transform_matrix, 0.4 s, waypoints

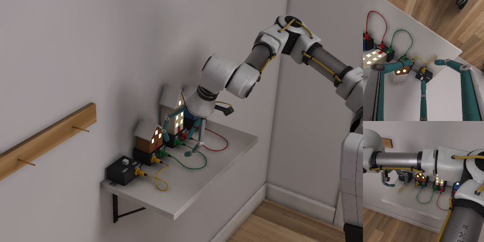R 565 67 159, 39 -4 -92, 2 100 -4, 72, tips 0 -43 200, 37 21 200, -36 21 200. Base. Camera -213 1381 1095, 44 -75 -49, -85 -53 3
matrix: -0.922 0.016 0.388 0.565 -0.001 0.999 -0.043 0.067 -0.388 -0.040 -0.921 0.159; gripper: 0.072; thumb: 0.000 -0.043 0.200; index: 0.037 0.021 0.200; middle: -0.036 0.021 0.200
base: 0.000 0.000 0.000

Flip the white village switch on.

done
